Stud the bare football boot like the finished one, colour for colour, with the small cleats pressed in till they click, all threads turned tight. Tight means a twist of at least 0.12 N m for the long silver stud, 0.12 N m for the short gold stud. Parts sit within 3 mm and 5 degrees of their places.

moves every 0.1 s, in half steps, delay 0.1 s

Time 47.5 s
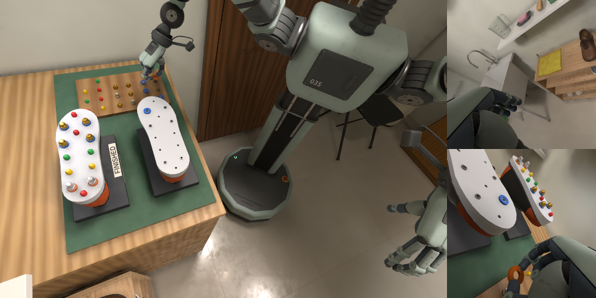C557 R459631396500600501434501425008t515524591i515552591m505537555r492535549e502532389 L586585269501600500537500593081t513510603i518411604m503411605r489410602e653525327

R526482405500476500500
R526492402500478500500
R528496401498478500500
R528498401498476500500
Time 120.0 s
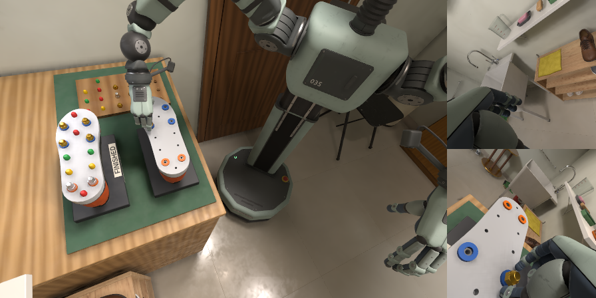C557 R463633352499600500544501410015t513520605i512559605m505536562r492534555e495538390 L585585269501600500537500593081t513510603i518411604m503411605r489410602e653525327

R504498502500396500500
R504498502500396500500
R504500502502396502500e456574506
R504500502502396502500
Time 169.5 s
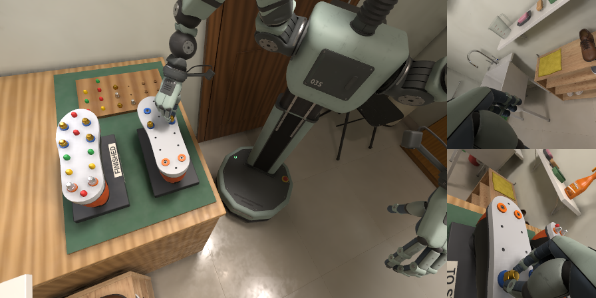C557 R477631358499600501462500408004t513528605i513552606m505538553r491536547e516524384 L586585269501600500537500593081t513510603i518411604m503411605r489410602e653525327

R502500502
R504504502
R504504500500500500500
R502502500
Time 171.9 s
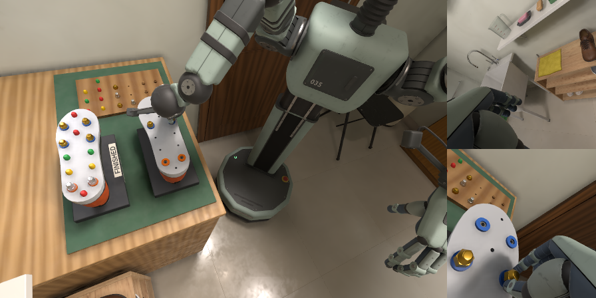C557 R478632358499600501521500598004t513528605i513552606m505538553r491536547e515537366 L586585269501600500537500593081t513510603i518411604m503411605r489410602e653525328

R500500504498600498500t501508498i501492498
R500500504500600498500t500501500i500499500
R500500504500584498500t501500500i500501500
R500500504500546500500t501500500i500501500
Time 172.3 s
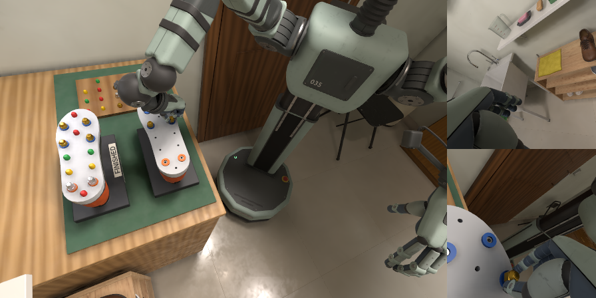C557 R478633358499600501582500558005t512527605i513552606m505538552r491536547e496542383 L586585269501600500537500593081t513510603i518411604m503411605r489410602e653525328

Rt501500500i500501500
Rt501499500i500501500
R504498500498500500500t501496499i500504499
Rt501492499i500506499m500500502r500499504
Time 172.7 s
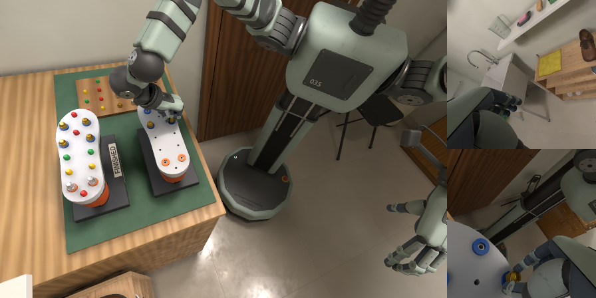C557 R478633358499600501588500547008t513525605i513554606m505538553r491536547e494543385 L586585269501600500537500593081t513510603i518411604m503411605r489410602e653525328

Rt500494499m500499506r501498505
Rt500497500i500502500m500500506r501498507
R504500502500480500500t499500500m500500505
R504500500500438502500m500500502r500500504
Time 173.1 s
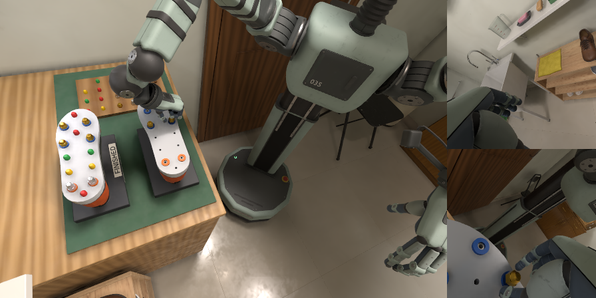C557 R477633358500600500585500552016t513520604i513559605m505537558r492534553e495542383 L585585269501600500537500593081t513510603i518411604m503411605r489410602e653525328

R506498500500406502500m500500502
R508498497502396502500m500500502
R506498500502394502500
R502498504500396502500m500500502
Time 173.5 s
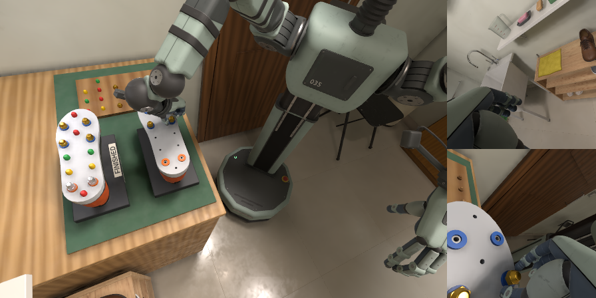C557 R478633357499600501536500593015t512520604i513559605m505537560r492534555e515537366 L586585269501600500537499593081t513510603i518411604m503411605r489410602e653525328

R500498506500396500500
R500498506500396500500e573474490
R502498502500394500500
R502498500500394502500
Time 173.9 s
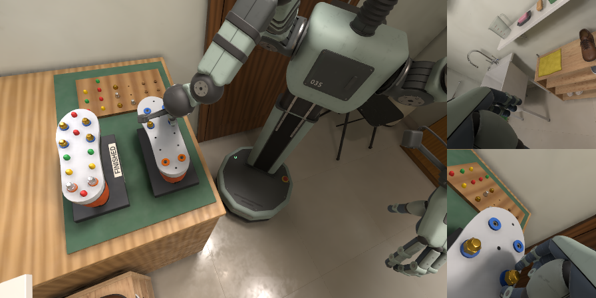C557 R478633358500600500457500590015t512520604i513559605m505537562r492534555e532531363 L586585269501600500537500593081t513510603i518411604m503411605r489410602e653525328

R500498502500396502500
R500498502500396500500
R500500502500394500500
R498500502500394500500
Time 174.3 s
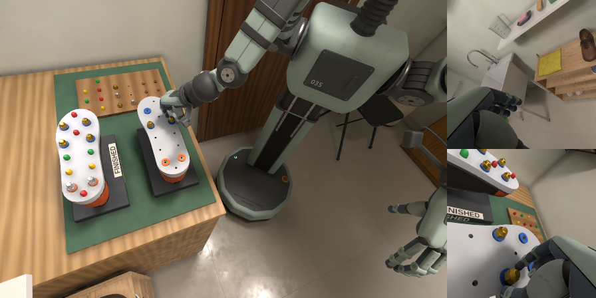C557 R479632358500600501405500532015t512520604i513559605m505537562r492534555e538525369 L586585269501600500537500593081t513510603i518411604m503411605r489410602e653525328

R498498500500400500500
R498498500498408500500e436478570
R498500502500416500500e441488559
R500500502500418502500e444498549
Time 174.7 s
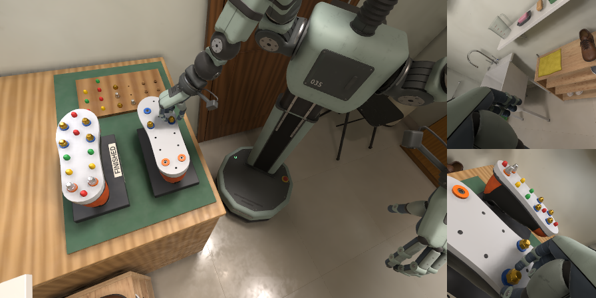C557 R478632358500600500408500461015t512520604i513559605m505537562r492534555e526520383 L586585269501600500537500593081t513510603i518411604m503411605r489410602e653525327

R502498500500418500500e443506541
R500498500500414500500e443514533
R500498502498404500500e438524525
R502498502498396500500
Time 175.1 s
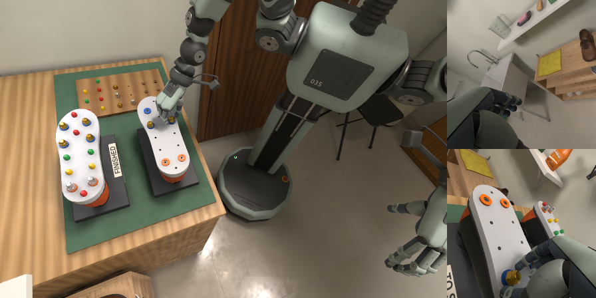C557 R478633358500600501450501414015t512520604i513559605m505537562r492534555e513523391 L586585269501600500537500593081t513510603i518411604m503411605r489410602e653525327

R502498500498394502500
R502498502500394502500
R502498502500394502500
R504498500500394500500
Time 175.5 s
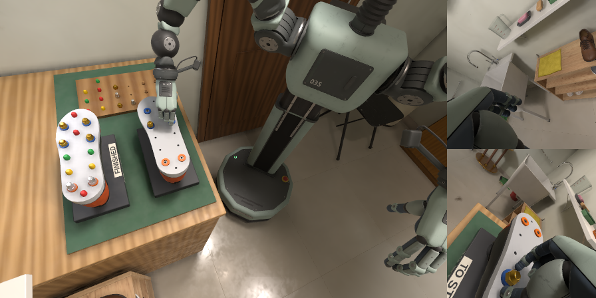C557 R478632358499600501527501404015t512520604i513559605m505537562r492534555e502530395 L585585269501600500537500593081t513510603i518411604m503411605r489410602e653525327

R504500500502396500500
R504500502500396500500
R504498502500396500500
R504498502502396502500
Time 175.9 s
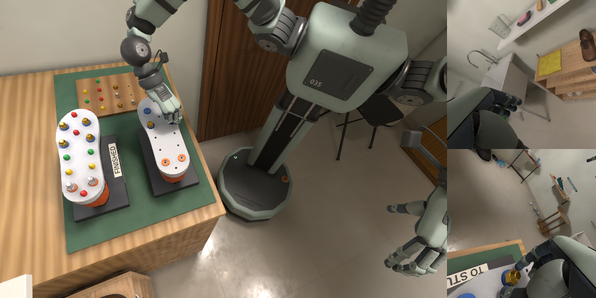C557 R478633358500600500589500454015t512520604i513559605m505537562r492534555e495539387 L586585269501600500537500593081t513510603i518411604m503411605r489410602e653525328

R504498502502396502500
R504498502502396500500t500502500i500498500
R504498502500396500500t500505500i500496500e534522427
R506500501500410500500i500496500
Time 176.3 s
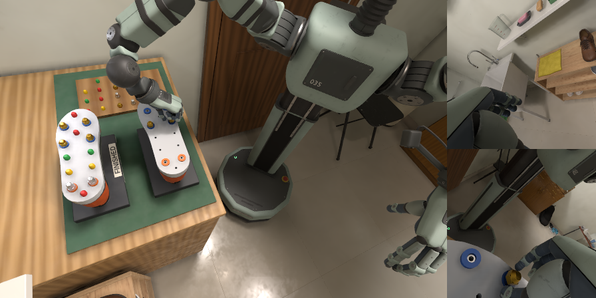C557 R478633358499600500595500532014t513521604i513558605m505537562r492534555e499546373 L586585269501600500537500593081t513510603i518411604m503411605r489410602e653525328

R506498501502450500500t500504500i500496500
Rt500504500i500496500
Rt500504500i500496500
R500500506498500500500t500504500i500495500
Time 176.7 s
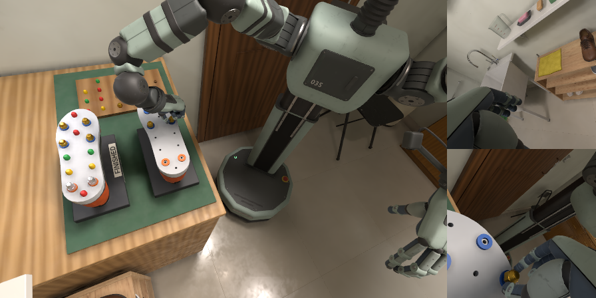C557 R478633357500600501579500561007t513526604i513553605m505537562r492534555e504547366 L586585269501600500537500593081t513510603i518411604m503411605r489410602e653525328

Rt500501500i500498500
R504500502500514502500t501504499i501495499m500499500
R502500502500554502500t502509497i502492497m500499498r500500498
R500500504498590500500t502512496i502489496m500500497
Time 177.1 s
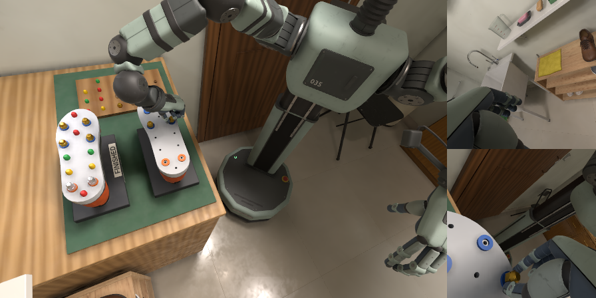C557 R478633358499600501589501546004t512527605i513552606m505537562r492534555e501546371 L586585269501600500537500593081t513510603i518411604m503411605r489410602e653525327

R500500504498604498500m500500497r500500497e454476594
R502498504498606498500t502512496i501489496m500500497
R504498504500606500500t503511497i501488496m500500497r500500498
R504498502500606500500r500500498
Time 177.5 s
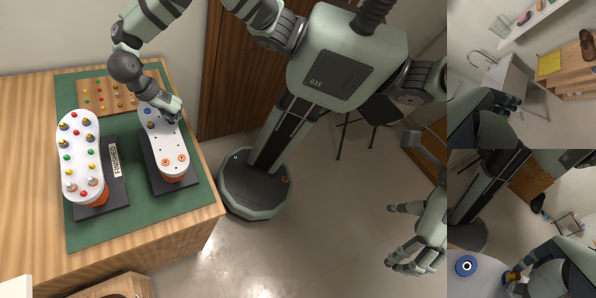C557 R478633358499600500597501477003t511528604i513552605m505537558r492534552e495539389 L585585269501600500537500593081t513510603i518411604m503411605r489410602e653525328

R504498502500604500500e516464543
R502498502500604500500t504512497m500500498r500500498
R502498502500606500500
R502498502498606500500i502489497m500500498r500500498
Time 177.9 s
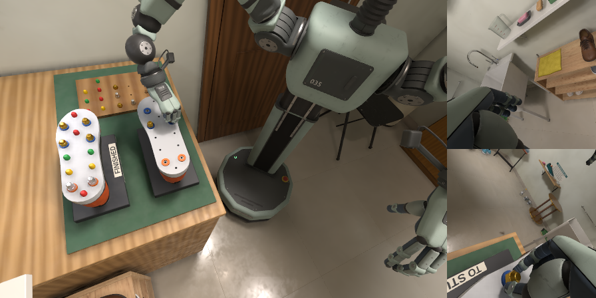C557 R478633358500600501542501409004t512527604i513551605m506537555r492534550e500530398 L586585269501600500537500593081t513510603i518411604m503411605r489410602e653525327

R504498502500604500500e547464490
R504498502500606500500m500500498r500501498e562470445
R504500502500606502500e574476422
R504500500502602502500
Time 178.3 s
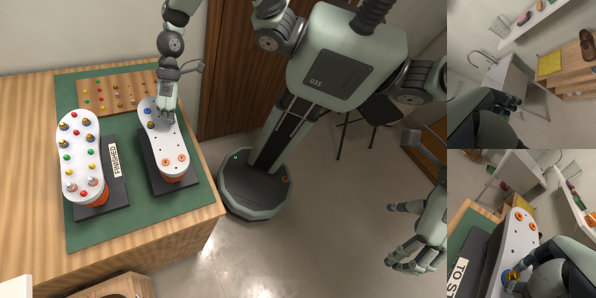C557 R478632358500600500472500404003t512528604i513552606m506537554r492535548e513523390 L585585269501600500537500593081t513510603i518411604m503411605r489410602e653525327

R504498500500592500500
R504500502500584500500i501488496m500501499r500501499
R504500502500582500500
R504500500500582500500e598526430
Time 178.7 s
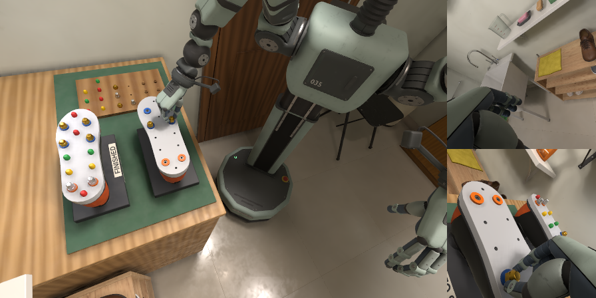C557 R478632358500600500413500450004t513528605i513552606m506538552r492536547e535525370 L586585269501600500537500593081t513510603i518411604m503411605r489410602e653525327

R504502500500584500500e563516467
R502500502500592500500e529508486
R502500502500602500500e505508488
R502500500500606500500
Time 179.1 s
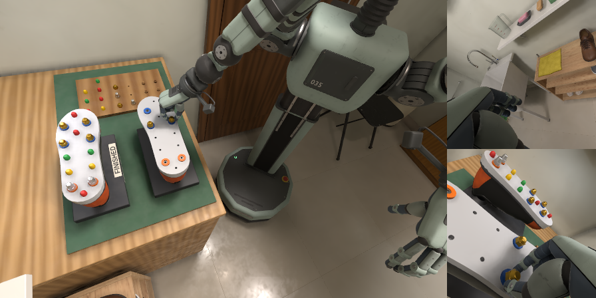C557 R478632358500600501400500507004t513528605i513552606m506538552r492536547e543527366 L586585269501600500537500593081t513510603i518411604m503411605r489410602e653525328

R502500500498606500500
R502500500498606500500
R502500500500606500500
R502500500500606498500
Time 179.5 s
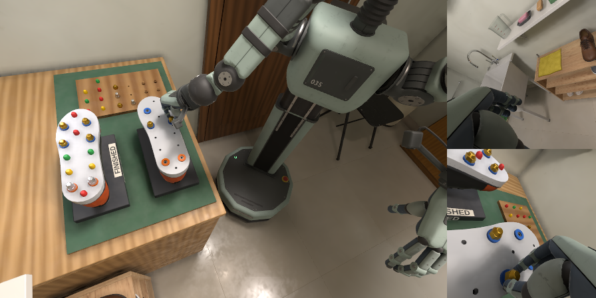C557 R478633358499600500436499577004t513528605i513552606m506538552r492536547e537532361 L586585269501600500537500593081t513510603i518411604m503411605r489410602e653525328

R502500500498606498500
R502500502498606498500
R502500502500604498500
R502500502500604498500
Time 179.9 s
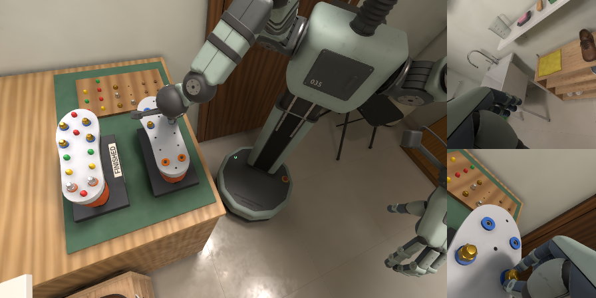C557 R478633358499600500512500599004t513528605i513552606m506538552r492536547e518537365 L586585269501600500537500593081t513510603i518411604m503411605r489410602e653525328

R500500504500604500500t500508497i501491497
R500500504500606500500t500503499i501497499
R500500504500598498500t500499500i500501500
R502498504498560498500e439528561
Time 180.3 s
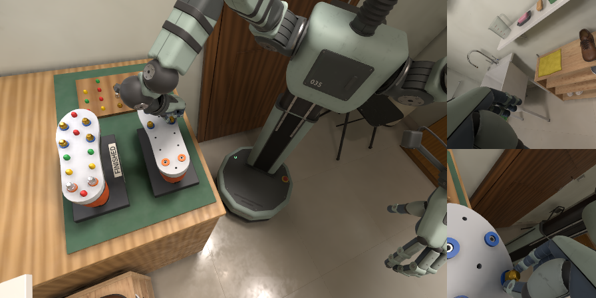C557 R478633358499600501580500561005t513527605i513552606m506538552r492536547e496542382 L586585269501600500537500593081t513510603i518411604m503411605r489410602e653525328

R502498504500520500500i500501500
Rt501500500i500501500
Rt501497500i499503500
Rt501493500i500506500m500499502r500499502
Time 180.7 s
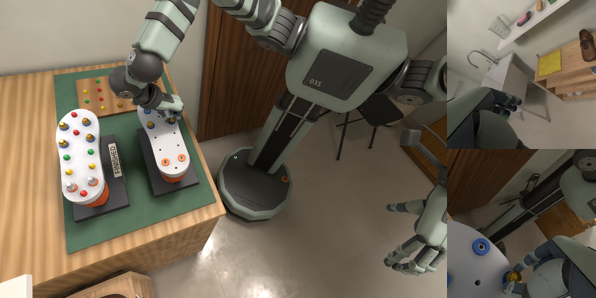C557 R478633358500600501589500546007t513526605i513554606m506538552r492536547e493544385 L586585269501600500537500593081t513510603i518411604m503411605r489410602e653525328

Ri500504500m500499504r500498505
Rt499496500m500500505r500498507
Rm500500505
R504500502m500500505r500500504
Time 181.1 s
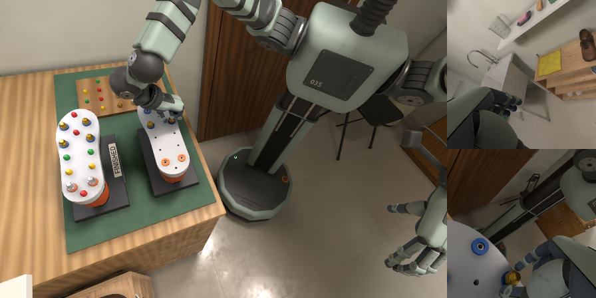C557 R478633358500600501589500546015t513520605i513559606m506537556r492534552e493544385 L586585269501600500537500593081t513510603i518411604m503411605r489410602e653525328

Rm500500502
Rm500500502
Rt500501500m500500502r500500501
R502498502498476500500m500500503
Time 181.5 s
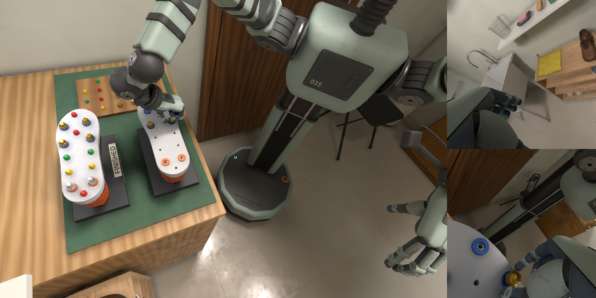C557 R478633358500600501589500546015t512520605i513559606m506537560r492534555e493544385 L586585269501600500537500593081t513510603i518411604m503411605r489410602e653525328

R502498500498434502500
R506496498500406502500
R508496497502396502500
R506498500500394502500
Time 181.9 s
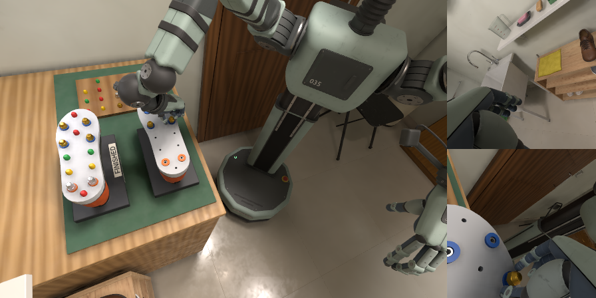C557 R478633358499600500553500585015t513520605i513559606m506537562r492534555e509539369 L585585269501600500537500593081t513510603i518411604m503411605r489410602e653525328

R504498504500396502500
R500498506500396500500
R500498506500394500500
R500498502500394502500e578476494
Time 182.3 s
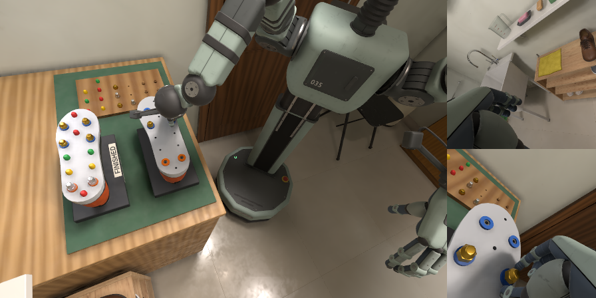C557 R478633358500600500475500597015t513520605i513559606m506537562r492534555e528533363 L586585269501600500537500593081t513510603i518411604m503411605r489410602e653525328

R502498500500396502500
R502498500500396500500
R500498502500396500500
R498500504500394502500
